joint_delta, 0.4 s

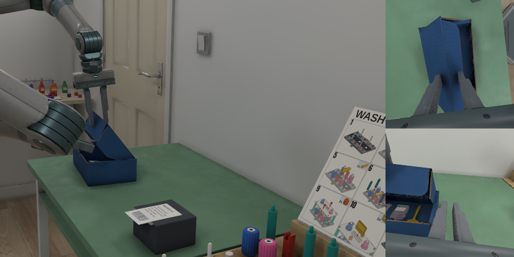R joints 60 30 -111 135 -20 -110 105, 542 -117 902, 93 -3 -36, -4 -100 -3, 13. L joints 106 17 -121 100 95 -61 -11, 616 53 940, 11 0 -99, -99 0 -11, 37. Torso joints 735. Base. Camera 233 -1454 1298, 42 87 -24, 90 -43 4

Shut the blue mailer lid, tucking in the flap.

R505618437529415560394500 L496489438659192520805496 B500500500
